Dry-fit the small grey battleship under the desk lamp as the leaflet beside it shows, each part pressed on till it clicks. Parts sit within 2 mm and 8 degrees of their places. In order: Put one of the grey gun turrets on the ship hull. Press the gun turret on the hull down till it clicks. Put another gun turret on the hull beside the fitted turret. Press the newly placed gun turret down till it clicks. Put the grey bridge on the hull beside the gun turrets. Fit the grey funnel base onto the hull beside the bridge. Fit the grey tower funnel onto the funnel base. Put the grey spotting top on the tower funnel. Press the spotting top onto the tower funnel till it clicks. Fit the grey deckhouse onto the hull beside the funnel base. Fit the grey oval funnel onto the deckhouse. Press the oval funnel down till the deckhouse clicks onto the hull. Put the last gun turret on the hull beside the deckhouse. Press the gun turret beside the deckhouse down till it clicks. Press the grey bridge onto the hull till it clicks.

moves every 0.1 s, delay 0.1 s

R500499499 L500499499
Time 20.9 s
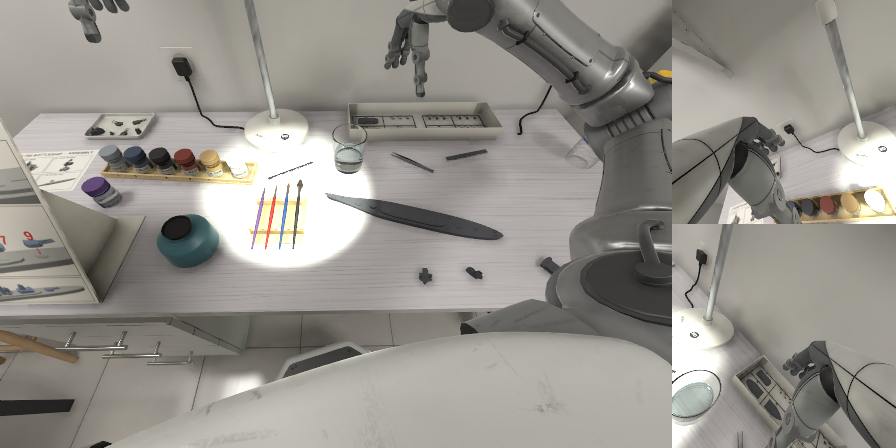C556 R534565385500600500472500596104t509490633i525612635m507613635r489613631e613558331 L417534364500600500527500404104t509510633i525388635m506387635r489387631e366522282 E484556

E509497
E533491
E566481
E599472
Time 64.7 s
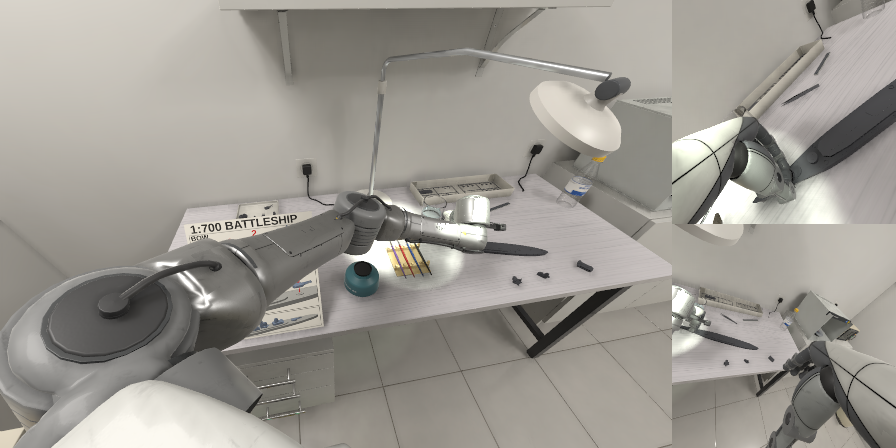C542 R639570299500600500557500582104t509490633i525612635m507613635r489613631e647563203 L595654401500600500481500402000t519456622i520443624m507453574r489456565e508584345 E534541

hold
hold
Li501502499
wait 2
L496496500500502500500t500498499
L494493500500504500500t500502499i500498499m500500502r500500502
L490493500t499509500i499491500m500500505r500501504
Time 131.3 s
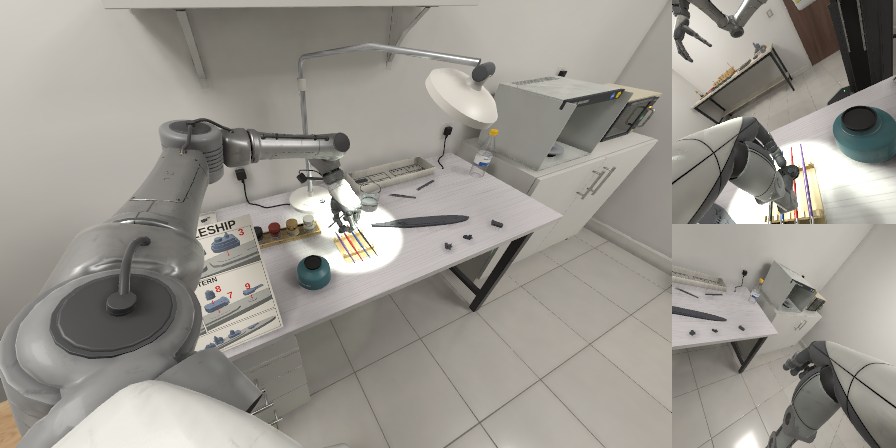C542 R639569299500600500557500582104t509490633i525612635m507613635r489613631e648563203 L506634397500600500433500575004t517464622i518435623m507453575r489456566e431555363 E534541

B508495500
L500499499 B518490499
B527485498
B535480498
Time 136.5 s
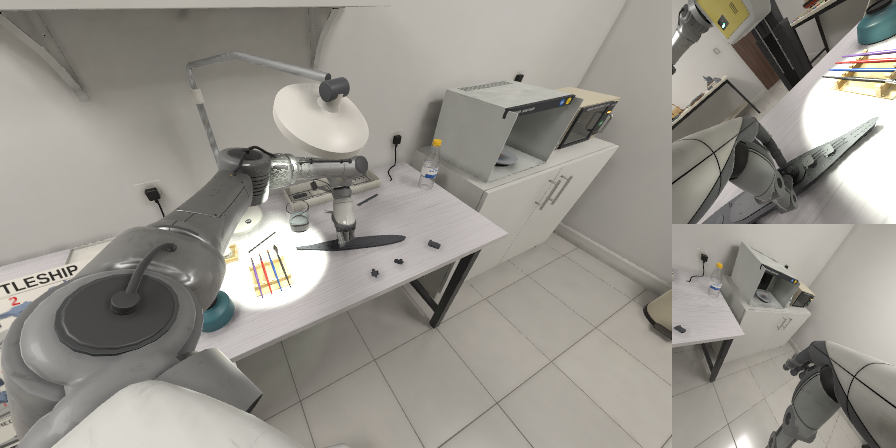C542 R639569299500600500557500582104t509490633i525612635m507613635r489613631e648563204 L503652400500600500483500599004t517464622i518434623m507453575r489456566e451569365 E534541

L499502499
hold
hold
L499501498
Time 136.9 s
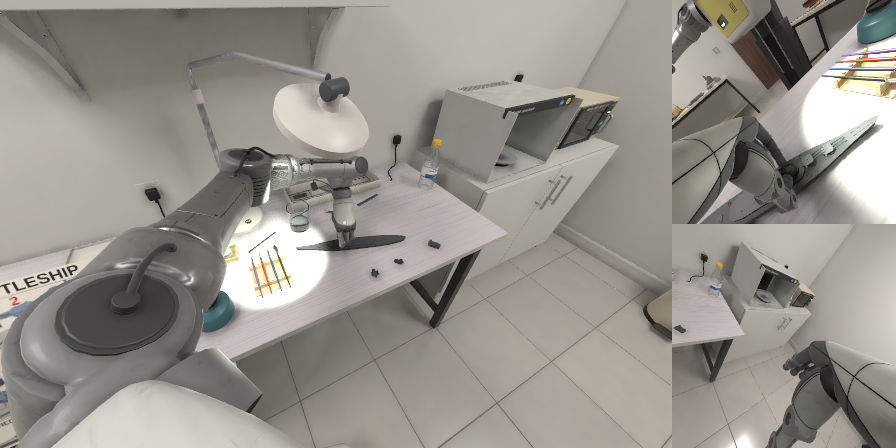C542 R639569299500600500557500582104t509490633i525612635m507613635r489613631e648563204 L503653400500600500483500598004t517464622i518434623m507453575r489456566e452570365 E534541

hold
hold
L499502498
hold
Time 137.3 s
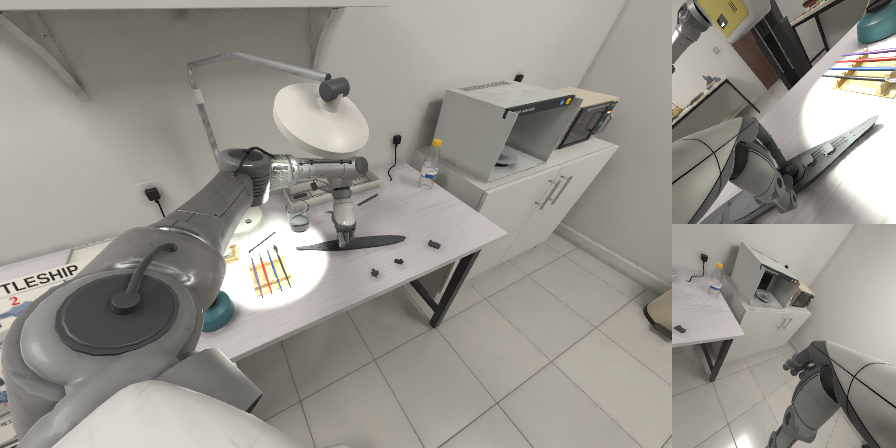C542 R639569299500600500557500582104t509490633i525612635m507613635r489613631e648563204 L503653400500600501483499598004t517464622i518434624m507453575r489456566e451570365 E534541

hold
L499502499
hold
hold
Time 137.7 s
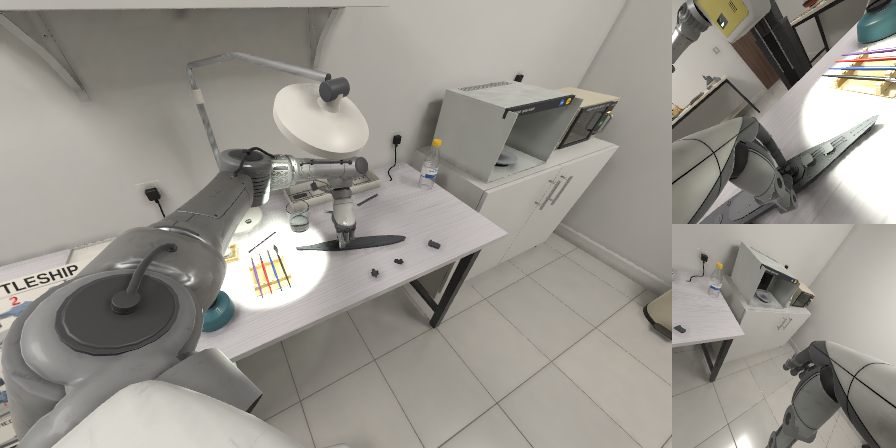C542 R639569299500600500557500582104t509490633i525612635m507613635r489613631e648563204 L503653400500600500483500598005t517464621i518434623m507453575r489456566e452570365 E534541

hold
L499499499
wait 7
Lt500499500
Lt500499500i500501500
Lt500501500i500499500
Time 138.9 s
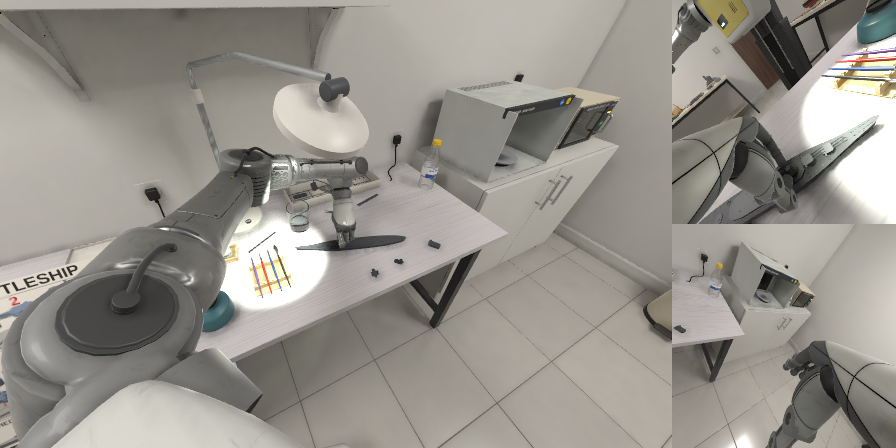C542 R639569299500600500557500582104t509490633i525612635m507613635r489613631e648563203 L503653400500600500483500599005t517464622i518434624m507453575r489456566e452570365 E534541

hold
Lt500502500i500499500
Li500498500
Lt499504500i499496500
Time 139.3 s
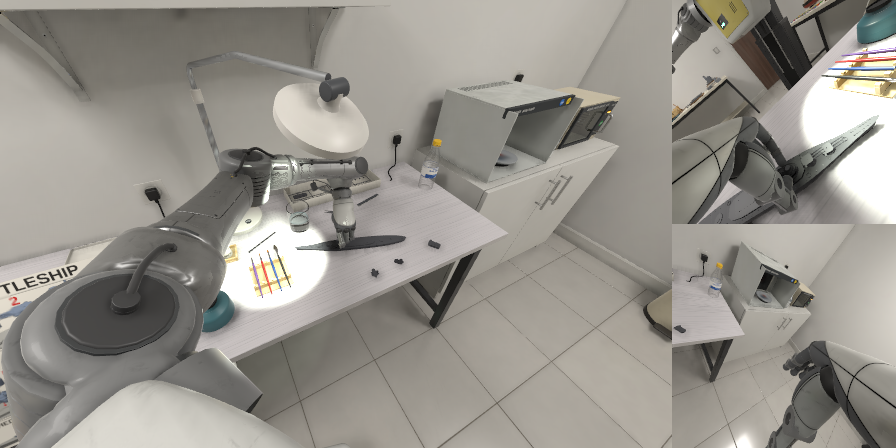C542 R639569299500600500557500582104t509490633i525612635m507613635r489613631e648563203 L503653400500600500483500599006t517465622i518432624m507453575r489456566e452570365 E534541

Lt499504500i499496500
Lt499504500m500500502r500501502
Lm500500504r500501503
L499498499r500501504
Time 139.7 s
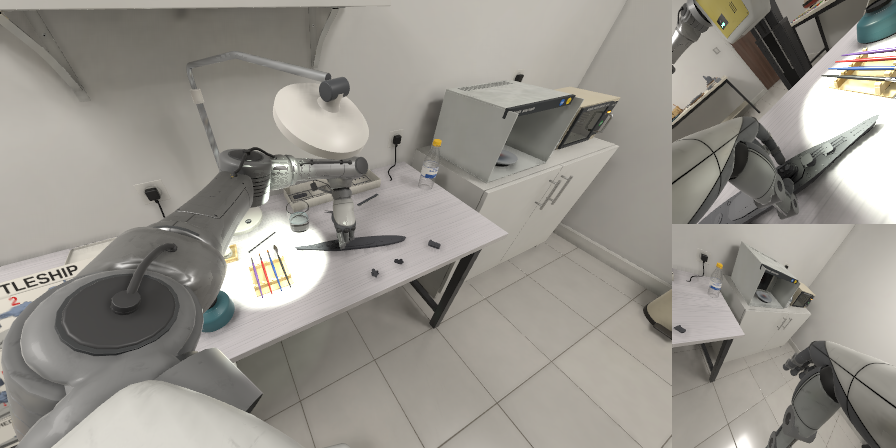C542 R639569299500600500557500582104t509490633i525612635m507613635r489613631e648563203 L503653400500600500483500599013t516469622i518428624m507453575r489456567e452570365 E534541

L499497499m500500503
L500495498r500500502
L500492498
L499490499
